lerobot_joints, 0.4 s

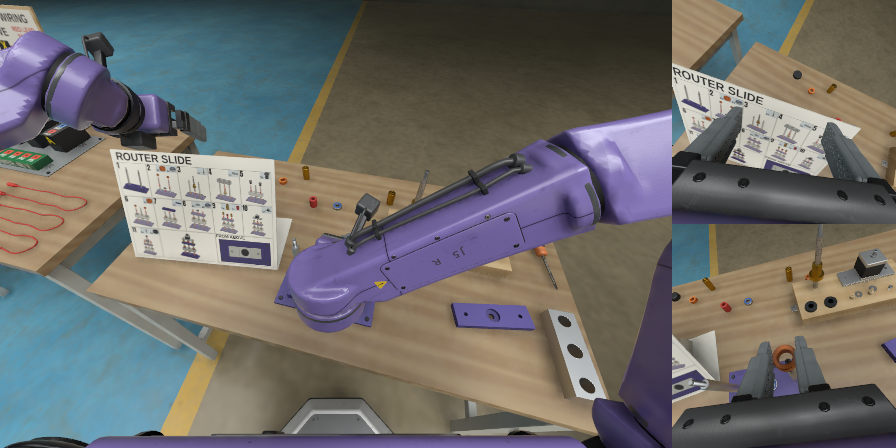R joints 140 12 67 131 52 101 100, 407 -40 244, 73 -23 -65, -31 -95 0, 27. L joints 161 59 38 111 71 70 31, 573 311 371, 71 5 -71, 7 -100 0, 94. Torso joints 683. Base. Head 0 50. Camera 127 0 635, 64 0 -77, 0 -100 0
{"right_j1.pos": 140.1, "right_j2.pos": 11.8, "right_j3.pos": 67.5, "right_j4.pos": 130.6, "right_j5.pos": 52.0, "right_j6.pos": 101.1, "right_j7.pos": 99.5, "right_grip.pos": 29, "left_j1.pos": 161.0, "left_j2.pos": 58.5, "left_j3.pos": 37.8, "left_j4.pos": 111.3, "left_j5.pos": 70.8, "left_j6.pos": 70.4, "left_j7.pos": 30.5, "left_grip.pos": 100, "t1.pos": 683.3, "forward.pos": 0.0, "left.pos": 0.0, "turn_left.pos": 0.0, "pan.pos": -0.1, "tilt.pos": 50.0}

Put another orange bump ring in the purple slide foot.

{"right_j1.pos": 136.8, "right_j2.pos": 9.0, "right_j3.pos": 64.4, "right_j4.pos": 131.3, "right_j5.pos": 48.2, "right_j6.pos": 100.0, "right_j7.pos": 104.8, "right_grip.pos": 24, "left_j1.pos": 161.0, "left_j2.pos": 58.6, "left_j3.pos": 37.7, "left_j4.pos": 111.5, "left_j5.pos": 70.7, "left_j6.pos": 70.3, "left_j7.pos": 30.6, "left_grip.pos": 100, "t1.pos": 684.0, "forward.pos": 0.0, "left.pos": 0.0, "turn_left.pos": 0.0, "pan.pos": -0.1, "tilt.pos": 50.0}
